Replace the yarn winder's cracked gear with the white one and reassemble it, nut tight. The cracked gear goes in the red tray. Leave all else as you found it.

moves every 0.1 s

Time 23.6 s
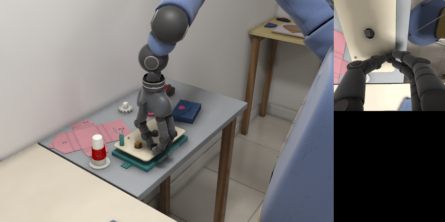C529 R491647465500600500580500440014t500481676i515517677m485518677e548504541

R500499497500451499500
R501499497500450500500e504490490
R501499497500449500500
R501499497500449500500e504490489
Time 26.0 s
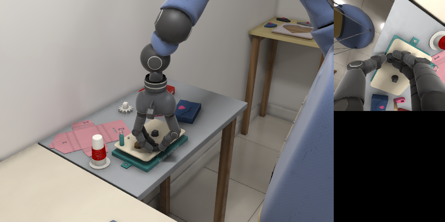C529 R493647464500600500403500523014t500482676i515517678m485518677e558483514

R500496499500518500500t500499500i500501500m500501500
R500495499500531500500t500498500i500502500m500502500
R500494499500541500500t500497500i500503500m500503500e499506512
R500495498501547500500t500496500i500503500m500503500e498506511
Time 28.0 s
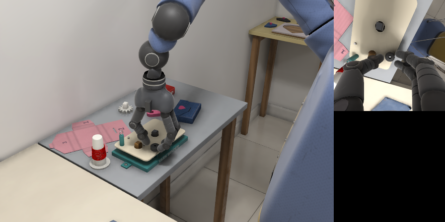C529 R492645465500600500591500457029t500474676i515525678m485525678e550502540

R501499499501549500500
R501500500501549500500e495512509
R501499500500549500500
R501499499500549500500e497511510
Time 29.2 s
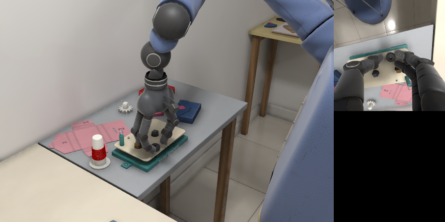C529 R493645465500600500414500448029t500474676i515525678m485525678e545515551

R500504498500542500500
R500504498500530500500e495509504
R500501498500514500500e498503500
hold
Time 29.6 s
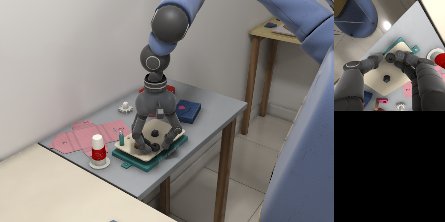C529 R493647465500600500401500490029t500474676i515525678m485525678e543518552

hold
hold
Rt500504500i500495500m500495500
hold
Rt500504500i500495500m500495500
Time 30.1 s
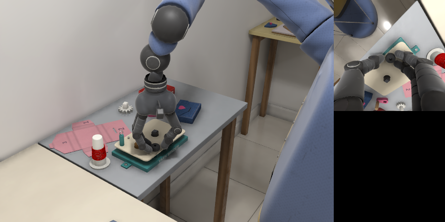C529 R493647465500600500401500490023t500477676i515522678m485522678e543518552

R501499499500499500500t500504500i500495500m500495500
R501499499500498500500t500504500i500495500m500500499
R501499499501495500500t500499500i500499499m500499499
R500500499501484500500t500504498i500495498m500494498
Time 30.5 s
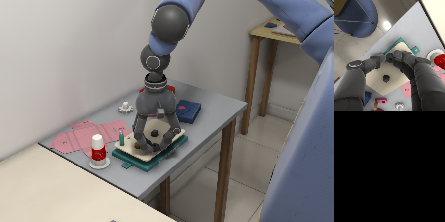C529 R493647465500600500401500486019t500479677i515520679m485521678e543518552

R500500499500470500500t500509496i500492496m500490497
R500499500500459500500t500508497i500493498m500492498e504493498
R500499500500454500500t500509497i500492498m500492498
R500499500500452499500t500511496i500491497m500491497e505489494
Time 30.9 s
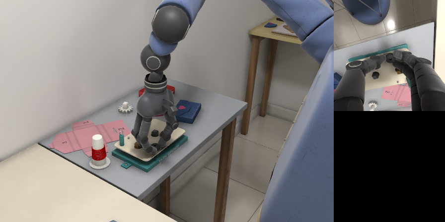C529 R493647465500600500422500437017t500480676i515519678m485519678e544515550

R500499500500451499500t500512496i500490497m500490497
R499499500500450500500t500513495i500490496m500489496
R499499499500451500500e504491493
R499499499500451500500
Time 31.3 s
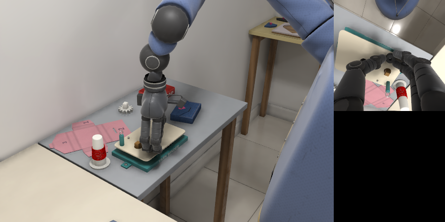C529 R492647465500600500483500401016t500480676i515518678m485519678e546511547

R499499499500451500500e504489491
R499499499500451500500
R499499498500451500500
R499499498500451500500e502491490
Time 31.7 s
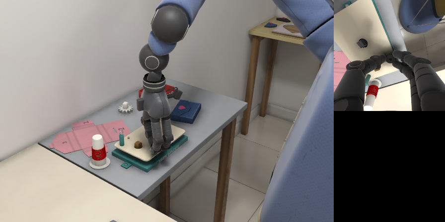C529 R492647465500600500552500415016t500480676i515518677m485519678e547507544

R500499498501451500500
R500499497501450500500e503489488
R500499497500450499500
R500499497500451499500e503491490
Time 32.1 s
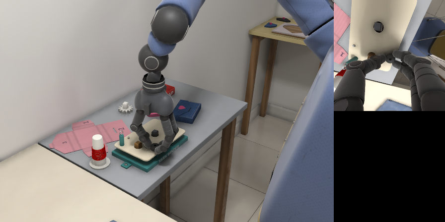C529 R491647465500600500596500471016t500480676i515518677m485519677e549502539

R500499497500451500500
R501499497500450500500e504489489
R501499497500449500500
R501499497500449499500e504490488
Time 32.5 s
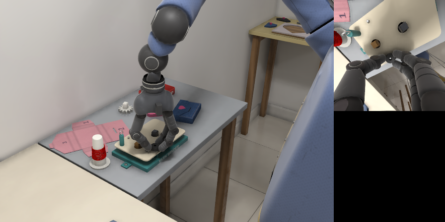C529 R491647464500600500591500542016t500480676i515518677m485519677e550497534

R502499497500449499500
R502499497500449500500e505490488
R502499498500449500500
R503499498500449499500e505490487
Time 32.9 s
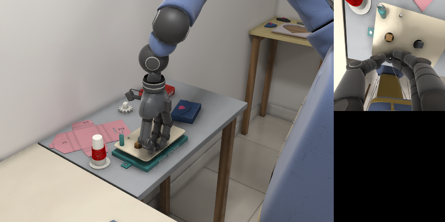C529 R492647464500600500538500592016t500480676i515518677m485519678e552493528

R503499498500448499500
R503499499500448500500e505490487
R503499499500449500500
R503499499500450499500e504491487
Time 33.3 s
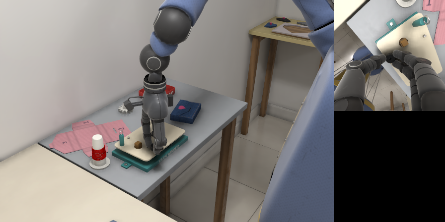C529 R492647464500600500464499593016t500480676i515518677m485519678e555488522

R502499500500451499500
R502499500500451499500e505492487
R502499500500454500500
R502499500500459500500e503493488
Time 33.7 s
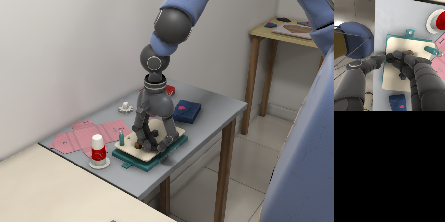C529 R493647464500600500412500548016t500481676i515518677m485519678e557485516

R501499500500470500500
R501499499500485500500
hold
Rt500511496i500491497m500490497
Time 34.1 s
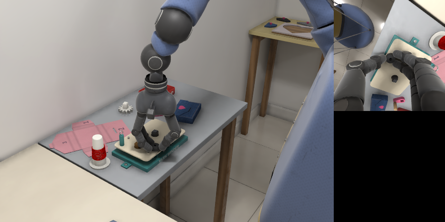C529 R493647464500600500402500522016t500481676i515518677m485519678e558483514

Rt500512496i500490497m500489497
R501499499500502500500t500506498i500495499m500494499
R501498499500503500500t500500499i500499500m500499500
R501497499500511500500t500498500i500501500m500501500
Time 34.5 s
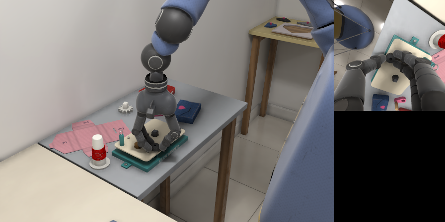C529 R493646464499600500403500525018t500480676i515519678m485521679e558483514

R500495499500524500500t500497500i500502499m500502499
R500495498500537500500t500496500i500503499m500503499e498505510
R500496498500545500500t500497500e497507510
R499497498501548500500t500498500i500503500
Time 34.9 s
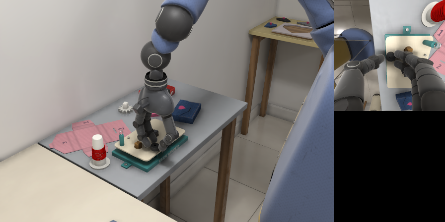C529 R493645464500600500431500572025t500476676i515522677m485524678e558484518

R499498498500549500500t500498500
R499499498500549500500t500498501i500502501e493511515
R499500499500550500500
R499499498501551500500m500501500e493510512
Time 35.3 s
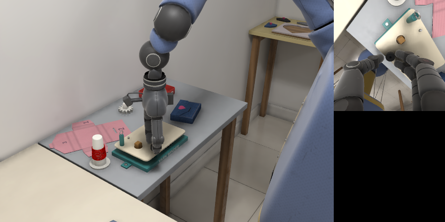C529 R492645464500600500497500600028t500474677i515525678m485524678e555489525

R499499499501551500500
R499499499500551501500e494511513
R499500499500551501500
R499499499500551500500
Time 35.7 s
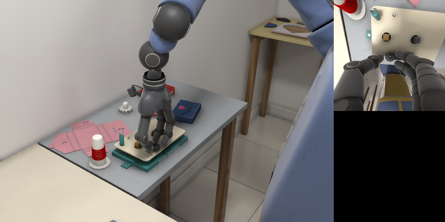C529 R492645464500600500566500575029t500474677i515525678m485525678e553493530

R499499499500552500500e494512513
R499499500501551500500
R500499500501551500500
R500500500501550500500e495512513
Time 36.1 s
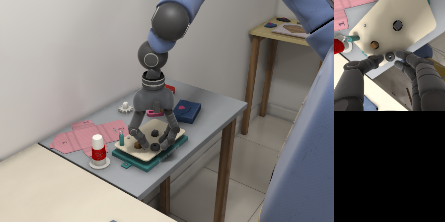C529 R491645465500600500599500510029t500474677i515525678m485525678e551498536

R500499500500549501500
R501499500500549501500e496510511
R501499501501550500500
R501499499500549500500e495511510
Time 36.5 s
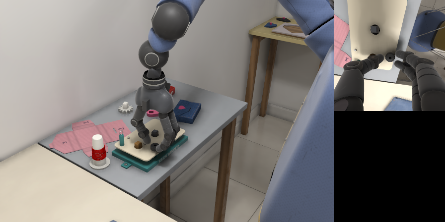C529 R492645465500600500581500442029t500474677i515525678m485525678e549502541

R501500499500549500500
R501499500500549500500e496512510
R501499500501549500500
R501499499501549500500e495511509
